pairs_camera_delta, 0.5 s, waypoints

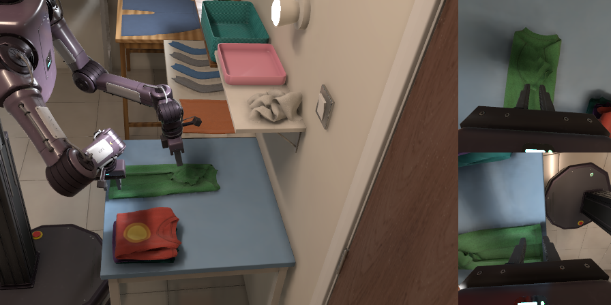R -398 115 1634, -4 60 80, -99 6 -10, 35. L -177 27 1687, 9 75 65, 22 62 -75, 19. Base. Camera 1203, 9 -77 -63

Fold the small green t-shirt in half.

R: position x=+0 y=+0 z=+0 rotation rx=+0.0 ry=+0.0 rz=-0.1 | L: position x=+18 y=-13 z=-20 rotation rx=-3.0 ry=-4.0 rz=-15.2 | base forward=+0 left=+0 turn_left=+0.0
